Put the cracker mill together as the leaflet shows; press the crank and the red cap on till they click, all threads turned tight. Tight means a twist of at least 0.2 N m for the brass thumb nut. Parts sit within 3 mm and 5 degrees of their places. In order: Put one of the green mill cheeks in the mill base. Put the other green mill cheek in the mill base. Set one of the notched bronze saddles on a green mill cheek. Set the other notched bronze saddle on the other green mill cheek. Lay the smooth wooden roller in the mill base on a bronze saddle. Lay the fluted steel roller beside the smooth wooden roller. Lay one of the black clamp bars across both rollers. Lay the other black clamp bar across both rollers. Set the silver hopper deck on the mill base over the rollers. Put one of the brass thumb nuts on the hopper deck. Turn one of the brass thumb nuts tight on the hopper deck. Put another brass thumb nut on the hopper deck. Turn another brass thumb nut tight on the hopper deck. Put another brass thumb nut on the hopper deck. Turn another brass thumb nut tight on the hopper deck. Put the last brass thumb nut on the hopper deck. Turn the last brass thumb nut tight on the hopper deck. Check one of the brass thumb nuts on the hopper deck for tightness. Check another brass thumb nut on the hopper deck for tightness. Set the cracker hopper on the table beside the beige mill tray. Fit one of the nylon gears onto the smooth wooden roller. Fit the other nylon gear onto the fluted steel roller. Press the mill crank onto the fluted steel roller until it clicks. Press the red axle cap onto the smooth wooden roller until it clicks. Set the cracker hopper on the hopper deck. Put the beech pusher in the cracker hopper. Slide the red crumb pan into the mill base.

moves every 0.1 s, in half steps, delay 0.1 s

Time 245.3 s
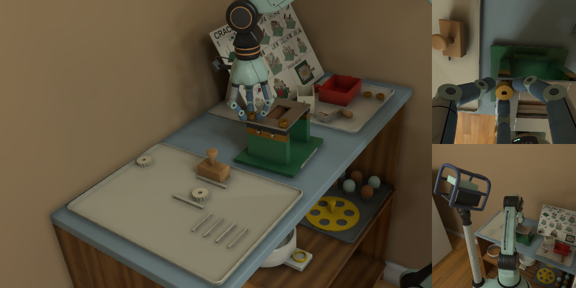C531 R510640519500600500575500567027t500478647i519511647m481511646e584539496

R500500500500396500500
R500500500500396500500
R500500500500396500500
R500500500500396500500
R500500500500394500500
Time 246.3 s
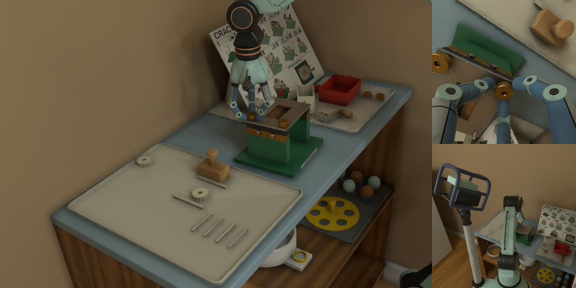C531 R510640519499600500408499540028t500478647i519511647m481511646e584539496

R500500500498396500500
R500500500500398500500
R500500500500396500500
R500500500500394500500
R500500500500394500500
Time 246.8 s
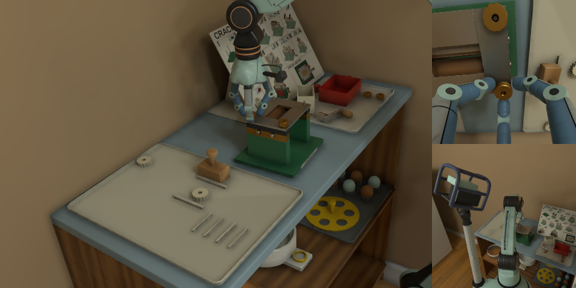C531 R510640519499600499417499445028t500478647i519511647m481511646e584539496

R500500500500396500500
R500500500500396500500
R500500500500396500500
R500500500500396500500
R500500500500394500500
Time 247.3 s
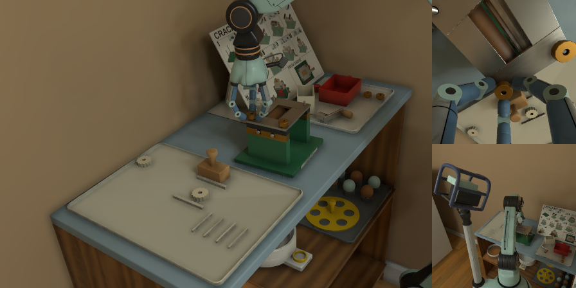C531 R510640519500600499491499400028t500478647i519511647m481511646e584539496

R500500500500394500500
R500500500500398502500
R500500500500398502500
R500500500500400500500
R500500500500430500500
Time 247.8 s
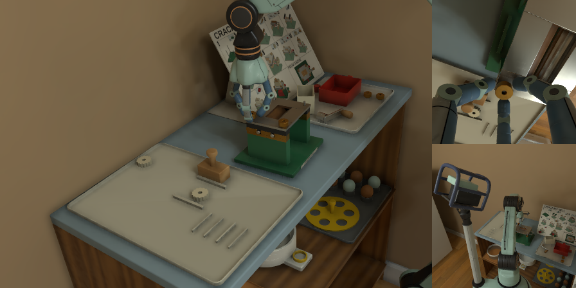C531 R510640519500600499584500446028t500478647i519511647m481511646e584539496

R500500500500472500500
hold
hold
R500500500500500500500t500505500i495497500m504498500
hold
Rt500505500i495497499m504498500
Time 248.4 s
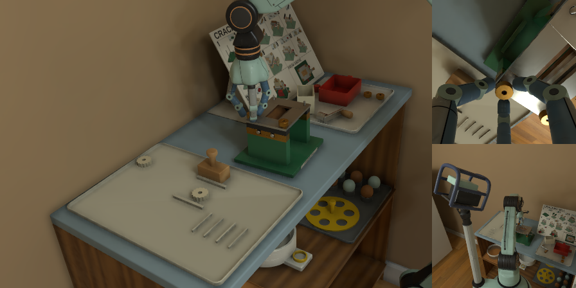C531 R510640519500600499590500457023t500480647i517510647m483510647e584539496

Rt500500499i499500499m504498500
Rt500503499i495497498m503498499
Rt500509496i488493494m509495495
Rt500511495i484491492m512493493
hold
R500498500500516500500i486492493
R500498500500558500500
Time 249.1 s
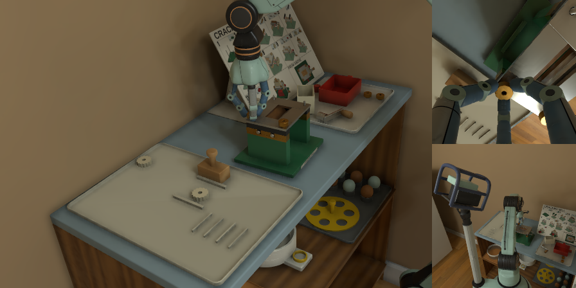C531 R510640519500600499588500453019t500483646i516508647m485509646e584539496

R500500500500592500500
R500500500500602500500t500511495i484492491m513492492
R500498498500602500500t500512494i482491490m515491491
R500498498500606498500t500514494i480490489m516490490
R500500500500606498500
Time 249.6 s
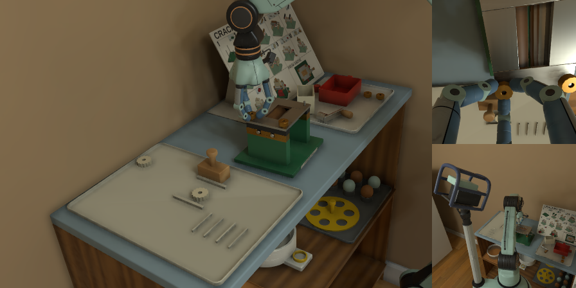C531 R510640519499600499524499403018t500483646i516508647m486508646e584539496

R500498500500606500500
R500498500500606500500
R500500500500604500500
R500500500500604498500
R500498500500606498500
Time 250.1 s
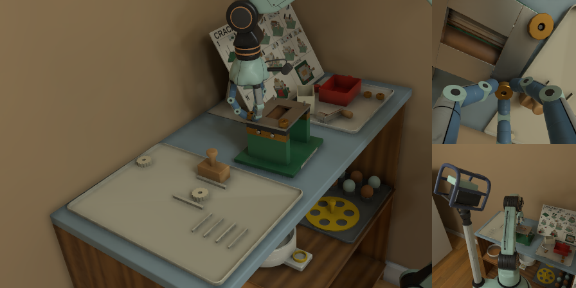C531 R510640519500600499424499434018t500483646i515508647m485508646e584539496

R500498500500606500500
R500498500500604500500
R500498500500604500500
R500500500500604500500
R500498500500606500500
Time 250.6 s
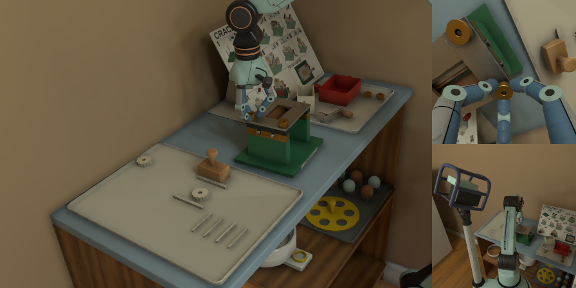C531 R510640519500600499402500519018t500483646i515508647m485508646e584539496

R500498500500606500500
R500500500500606500500
R500498500500606500500
R500498500500606498500i481491490m517490490
R500500498500604498500
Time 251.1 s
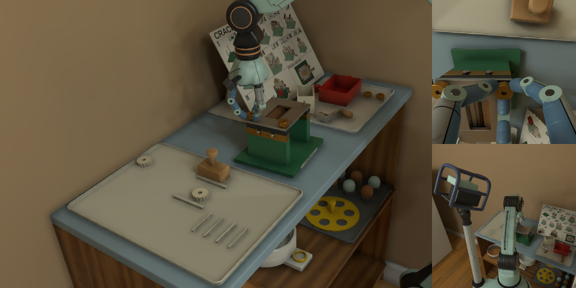C531 R510640519500600499473501596018t500483646i515508647m485508646e584539496

R500498498502604500500
R502498500502604500500
R502500500500604500500
R500500500500604500500
R500498500500606500500
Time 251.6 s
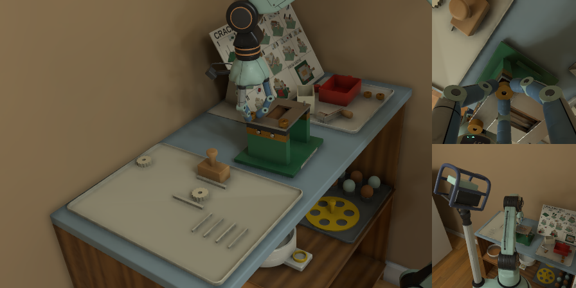C531 R510640519499600499567501574018t500483646i515509647m485509646e584539496

R500498498500604500500
R500500498500606500500
R502498500500606500500
R502498500500590498500
R500500498500546498500
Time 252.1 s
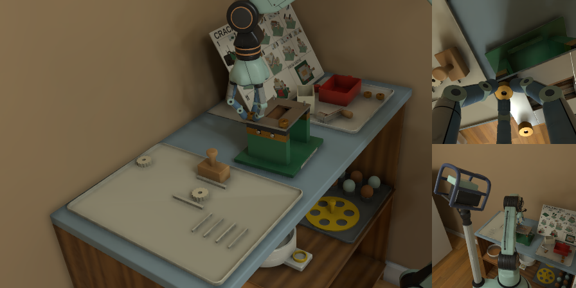C531 R510640519500600499599500489018t500483646i515508647m485508646e584539496

R500498498500512500500
Rt500512494i482492491m515490491
Rt500514493i481491489m516489490
Rt500508496i488495494m510493494
Rt500501499i498499499m502499499
Rt500498500i501501500m499501500
Rt500497500i503502500m497502500
R500500500t500497500m497502500
hold
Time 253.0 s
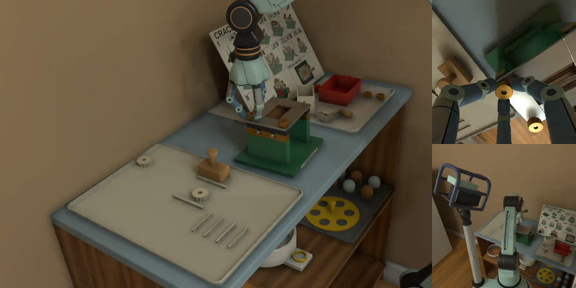C531 R510640519500600499599500483024t500480647i518510647m483510646e584539496

Ri502501500
Ri501501500
R500500500500484500500
R500500500500442500500i500500499
R500500500500408500500
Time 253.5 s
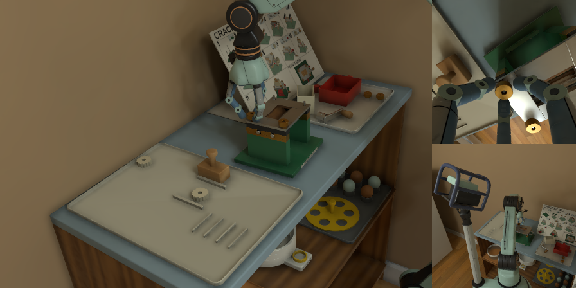C531 R510640519500600499600500504028t500478647i519511647m481511646e584539496

R500500500500398500500
R500500500500396500500
R500500500500396500500
R500500500498394502500
R500500500498396502500
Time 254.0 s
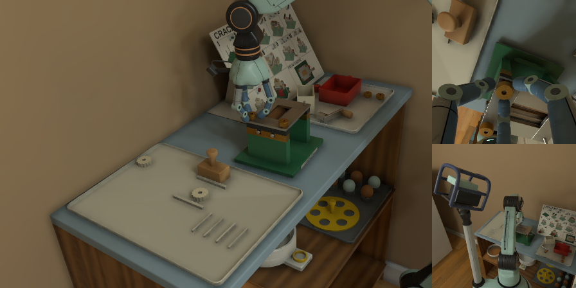C531 R510640519499600499552501585028t500478647i519511646m481511646e584539496

R500500500500394500500
R500500500500396500500
R500500500500396500500
R500500500500394500500
R500500500500394500500
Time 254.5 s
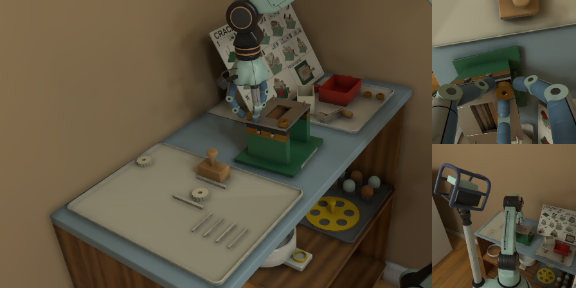C531 R510640519500600499457500590028t500478647i519511646m481511646e584539496

R500500500500394500500
R500500500500396500500
R500500500498396500500
R500500500498394500500
R500500500500394500500
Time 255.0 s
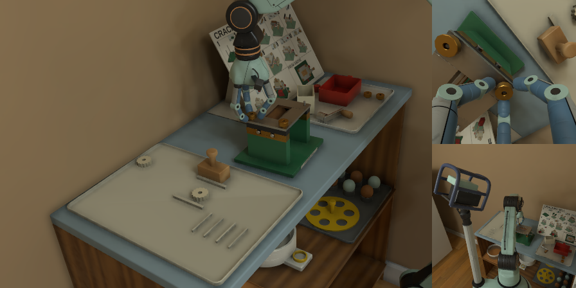C531 R510640519500600499401500512028t500478647i519511646m481511646e584539496

R500500500500396500500
R500500500500394500500
R500500500500396502500
R500500500500394502500
R500500500500394500500
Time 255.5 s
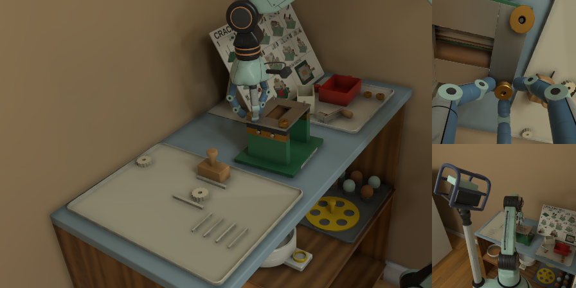C531 R510640519499600499437499422028t500478647i519511646m481511646e584539496

R500500500500396500500
R500500500500396500500
R500500500500394500500
R500500500500396500500
R500500500500396500500
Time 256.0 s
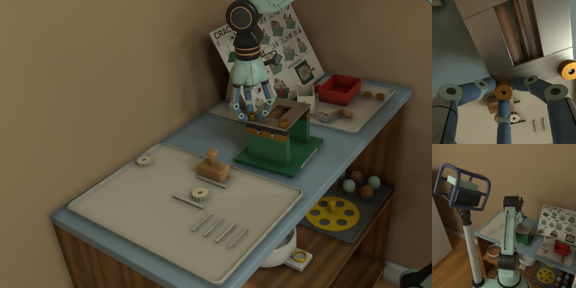C531 R510640519500600499532499405028t500478647i519511646m481511646e584539496

R500500500500396500500
R500500500500396502500
R500500500500412502500
R500500500500452500500
R500500500
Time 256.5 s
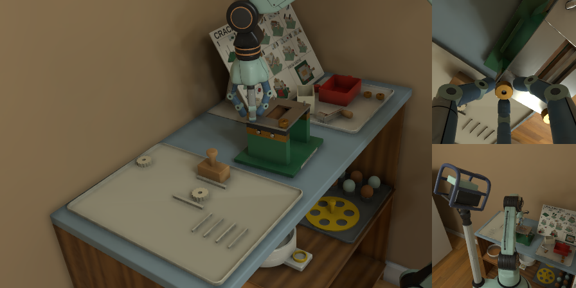C531 R510640519500600500590500457028t500478647i519511646m481511646e584539496

hold
hold
Rt500505500i496498500m504498500
hold
Rt500505500i496498500m504498500
Rt500500499i496498500m500499500
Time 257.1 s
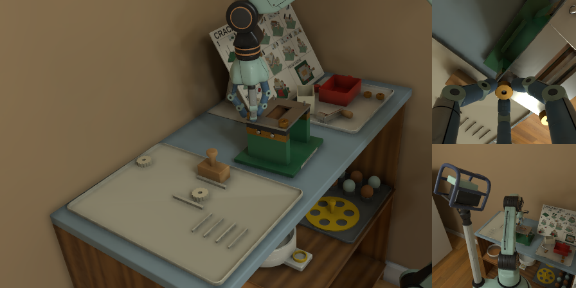C531 R510640519500600500590500457021t500481647i516509647m484509647e584539496

Rt500507497i492495496m508495496
Rt500516492i482489489m519489489
Rt500520490i478487485m524487485
Rt500517491i481489488m520488487
R500498500500516500500m518488488
R500498500500558500500m518487488
R502498500500592500500
R502498500500604500500t500519490i479487486m521486486
